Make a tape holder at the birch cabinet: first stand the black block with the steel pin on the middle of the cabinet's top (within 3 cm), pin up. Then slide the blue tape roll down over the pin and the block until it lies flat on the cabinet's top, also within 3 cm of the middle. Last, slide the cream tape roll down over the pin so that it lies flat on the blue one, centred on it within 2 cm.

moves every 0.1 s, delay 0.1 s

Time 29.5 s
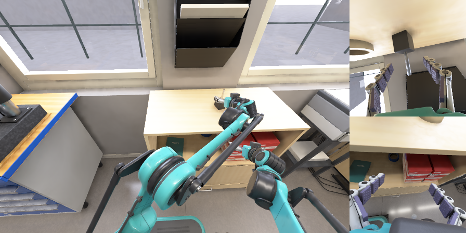C543 R590646354514568572598500480116e535552232 L572611412499543590400502497085e497570282

L492501481487495483500
L493501487486494481500
L493502489486494481500
L493502489486494481500
L491502490486494481500
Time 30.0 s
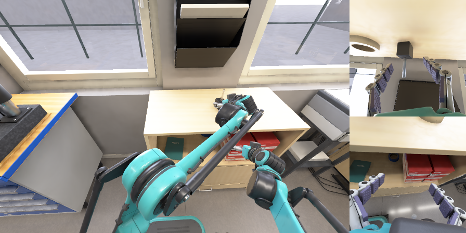C543 R591647354514568572598500480116e535552232 L569612404504558581404525487085e491565277

L491503490486494480500
L490503491486494480500
L490504492486495480500
R491503501 L490504494486495481500
R477511504 L489504496486495481500
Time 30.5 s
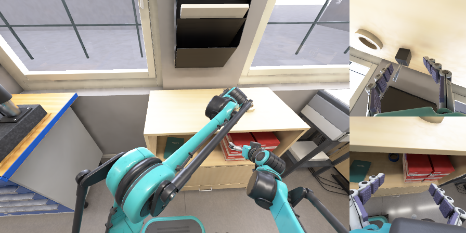C543 R591647354514568572598500480116e535552232 L566615401516570570416547472085e486562276

R463519507 L489504498486494481500
R454524509 L487504500486494480500
R450526510 L487504502486494480500
R448527510 L488504503486495480500
R452528514 L489503504486495481500
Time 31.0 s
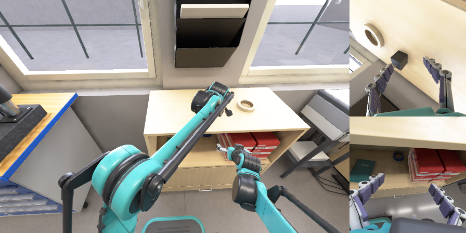C543 R575656357515568572598500480116e540551235 L561617401532576557435561455085e480560277

R458531521 L491502504486495481500
R471533531 L493501503486495480500
R484535539 L494501503486495480500
R495535544 L494501503486494480500
R501534546 L494501503486494481500
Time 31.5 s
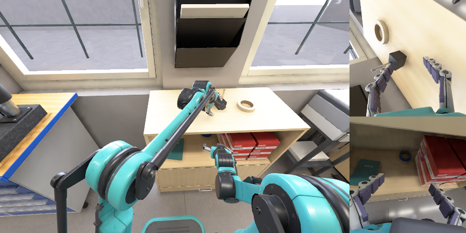C543 R562670369515567572598500480116e546551261 L558619402550574545458566438085e477560279

R505534546 L494501504486494481500
R506534546 L494500504486495480500
R506535545 L494500505486495480500
R506536544 L494500505486495480500
R506537543 L493501505486494481500
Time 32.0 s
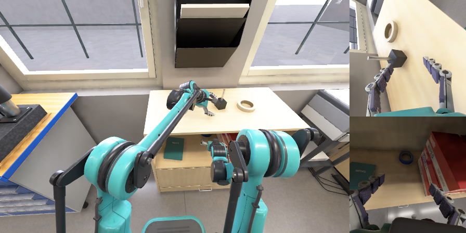C543 R564685388515568572598500480116e549561292 L556620404566566536482560422085e474561283

R506538542 L493501505486494481500
R505538542 L493500506486494480500
R505539541 L493500506486495480500
R505540541 L493500507486495480500
R505541540 L492501507487495481500
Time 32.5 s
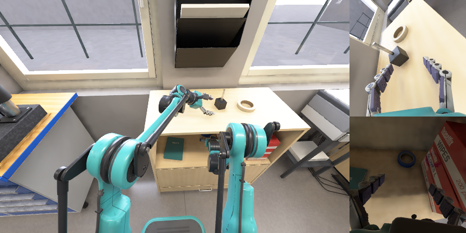C543 R566702406514568572598500480116e552577312 L554621407580551530505545411085e471564288

R505540540 L493501507487494481500
R505539540 L492501508486494481500
R505536542 L493500508486494480500
R505531543 L492500509486495480500
R505525544 L492500508487495481500
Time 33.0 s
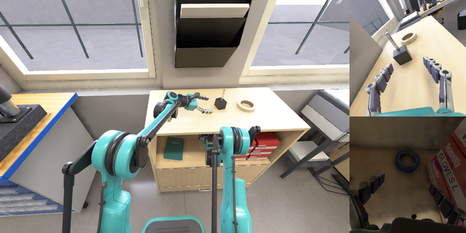C543 R568719424514568572598500480116e553596325 L551622410590533529522523405085e469567293

R505519544 L493500507488495483500
R504513541 L494500506490496486500
R503509536 L495500505492497489500
R502505525 L496499503495498492500
R501501514
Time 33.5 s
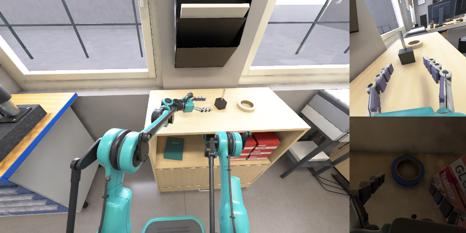C543 R570727441514568572598500480116e554610331 L549622413594518531531502405085e469571298

hold
L499498499
hold
hold
R501502510
R503505520
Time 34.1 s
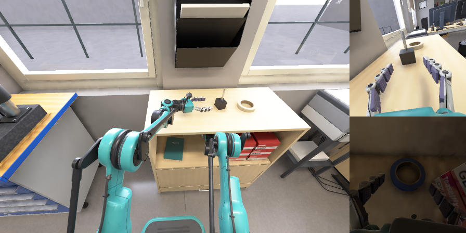C543 R570728443514568572598500480116e554612332 L549623414594516531532500405085e469571299

R505508526
R505508525
R504508521
R503508518
R503509515
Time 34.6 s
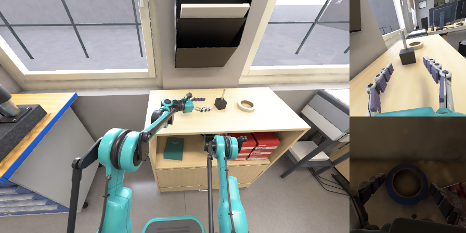C543 R572732454514568572598500480116e555622334 L549622414594516531532500405085e469571299

R503508513
R502505508
hold
hold
hold
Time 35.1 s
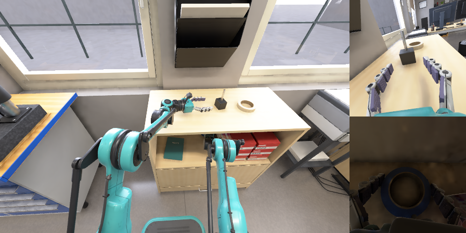C543 R573735458514568572598500480116e555627335 L549622414594516531532500405085e469571299

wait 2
R499498500500500500460
R499497500500500500460
R499497500500500500460
R500498499500500500460
R500498499500500500490
R500498499500500500490
